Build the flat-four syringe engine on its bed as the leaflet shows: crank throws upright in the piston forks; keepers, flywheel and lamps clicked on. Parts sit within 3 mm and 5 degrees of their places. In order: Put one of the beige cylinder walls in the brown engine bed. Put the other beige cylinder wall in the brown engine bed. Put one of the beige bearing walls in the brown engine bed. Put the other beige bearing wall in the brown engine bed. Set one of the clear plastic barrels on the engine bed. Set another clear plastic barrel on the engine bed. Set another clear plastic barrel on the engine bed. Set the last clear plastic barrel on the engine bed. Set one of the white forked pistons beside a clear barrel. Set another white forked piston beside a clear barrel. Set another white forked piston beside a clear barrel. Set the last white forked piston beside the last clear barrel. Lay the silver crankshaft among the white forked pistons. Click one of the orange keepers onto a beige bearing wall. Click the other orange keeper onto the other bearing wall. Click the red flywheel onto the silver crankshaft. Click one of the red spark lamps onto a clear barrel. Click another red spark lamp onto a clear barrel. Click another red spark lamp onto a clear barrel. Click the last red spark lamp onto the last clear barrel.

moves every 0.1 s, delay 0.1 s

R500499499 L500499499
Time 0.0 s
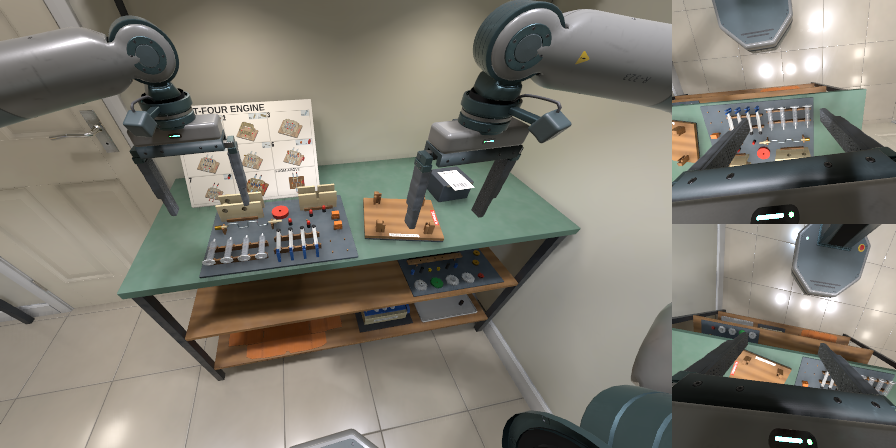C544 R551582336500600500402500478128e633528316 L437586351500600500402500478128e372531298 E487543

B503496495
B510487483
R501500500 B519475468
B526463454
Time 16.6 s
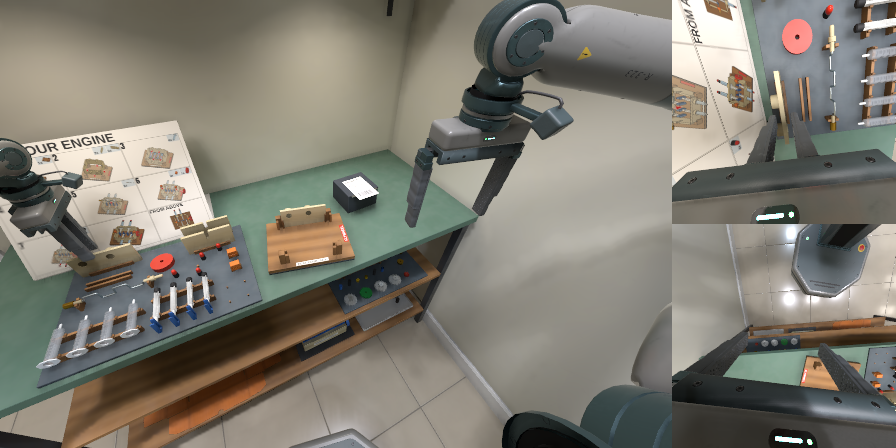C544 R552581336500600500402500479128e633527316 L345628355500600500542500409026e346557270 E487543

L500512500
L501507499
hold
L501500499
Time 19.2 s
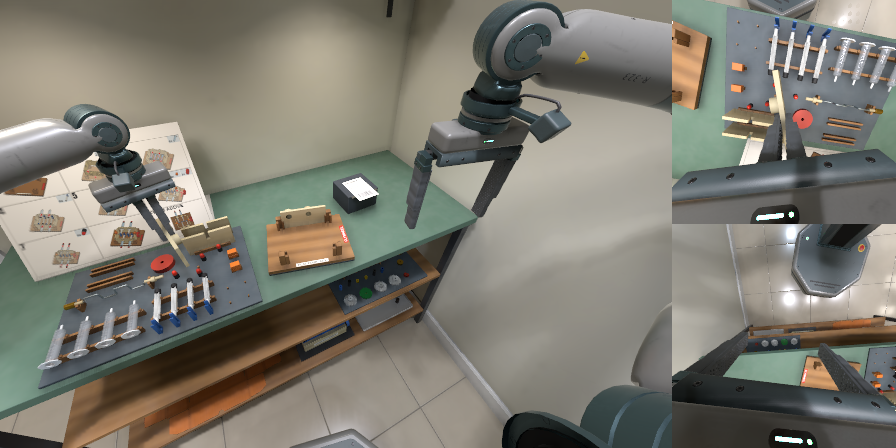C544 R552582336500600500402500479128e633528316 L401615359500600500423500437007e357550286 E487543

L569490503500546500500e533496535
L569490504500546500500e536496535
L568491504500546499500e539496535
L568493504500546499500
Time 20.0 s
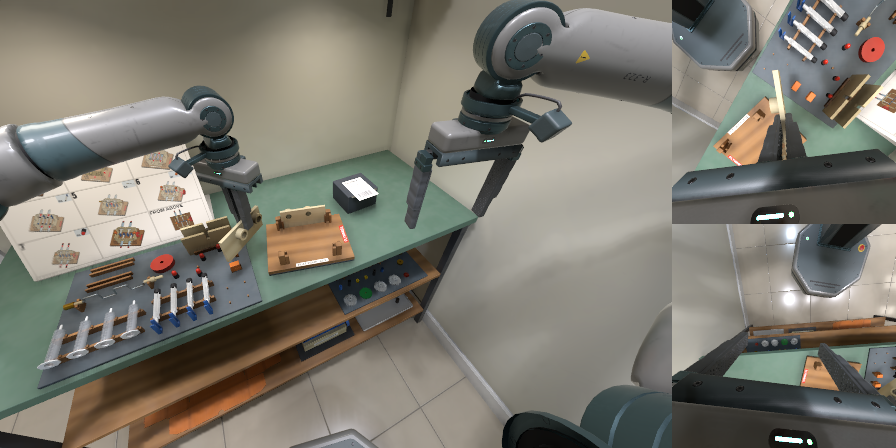C544 R551582336500600500402500479128e632528316 L449609362500600500410500543007e382547309 E487543

L566503504500545499500e551504526
L560506503500541499500e548504522
L553509502501536500500e544506518
L543514501501530500500e537510514
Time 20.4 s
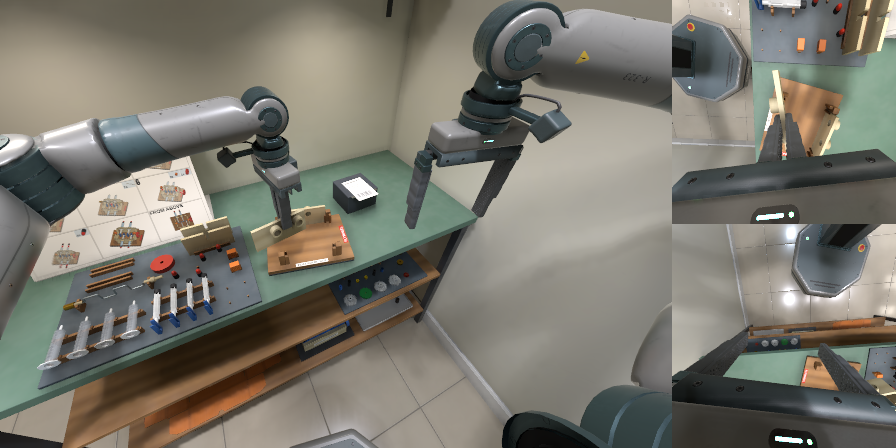C544 R551582336500600500402500479128e632527316 L470610363500600499441501581007e400548318 E487543

L534517501501524499500e529512510
L522518501501516499500
L513518500500509499500
L506512499500504500500
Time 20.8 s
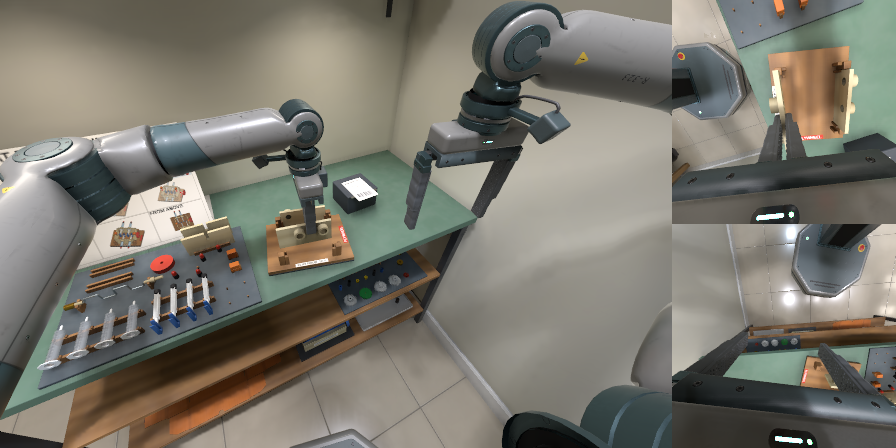C544 R551582336500600500402500479128e632528316 L486616364500600500475500597007e411551322 E487543

hold
hold
hold
hold
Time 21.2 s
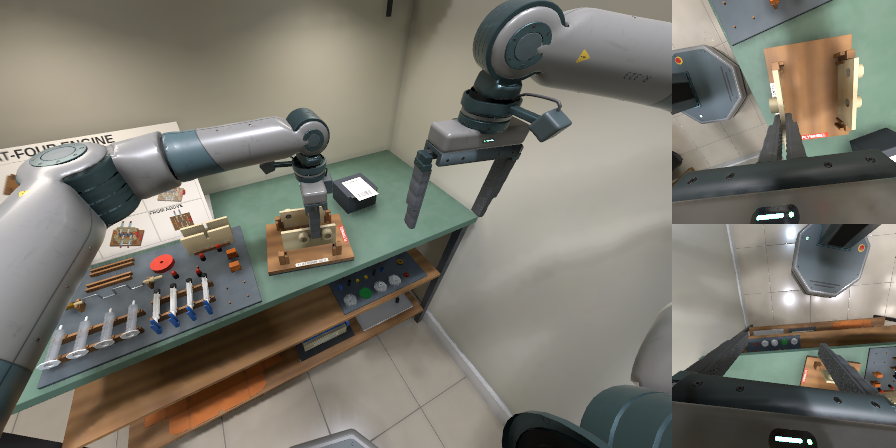C544 R551581336500600500402500479128e632527316 L488620364500600500478500598007e413553323 E487543

L499499499
L498499499
hold
L497499498
L498499498
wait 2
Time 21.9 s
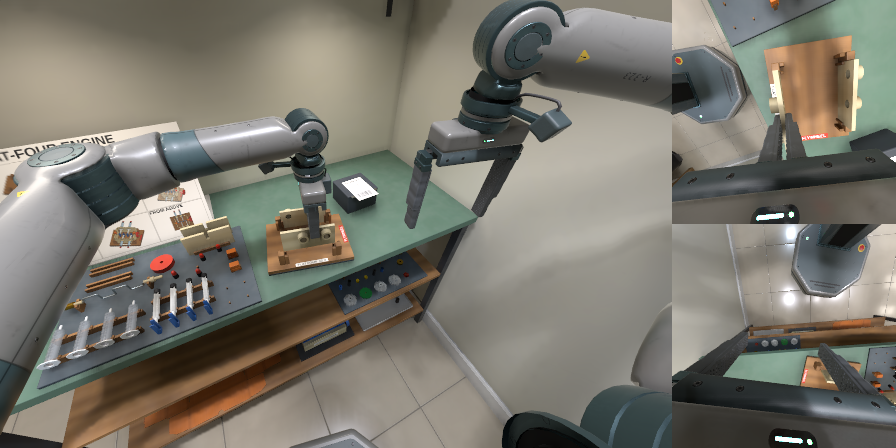C544 R551582336500600500402500479128e632527316 L487620364500600500478500598007e412553323 E487543

L500501499
L500503499
L500508499
L499513499
L499519499
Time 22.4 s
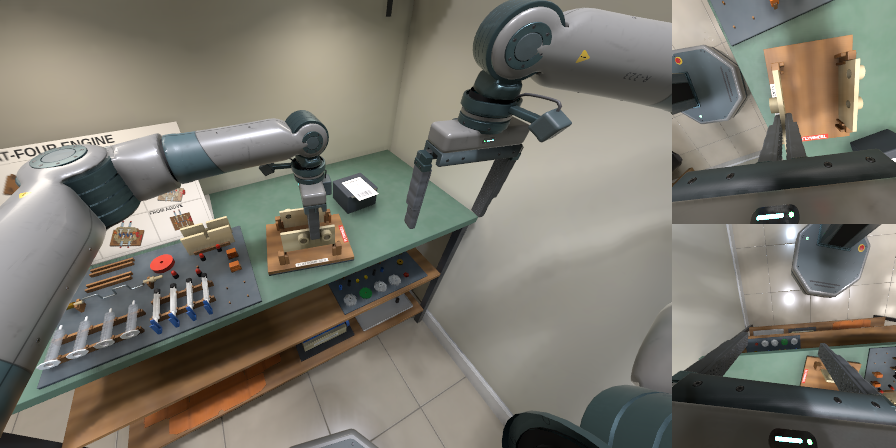C544 R551582336500600500402500479128e632527316 L487621364500600500478500598007e412554323 E487543

L499523499
L500523499
L500519499
L499511498
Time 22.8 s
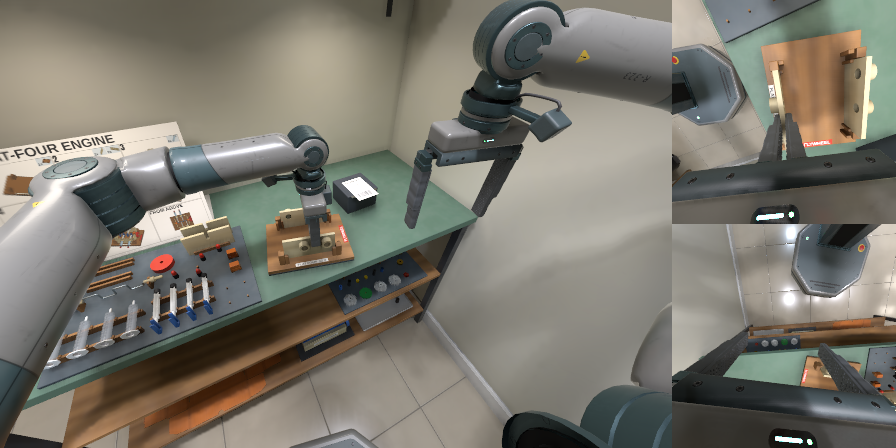C544 R551582336500600500402500479128e632527316 L487629364500600500478501598007e413559323 E487543

L499504498
hold
hold
L499501499500500500515
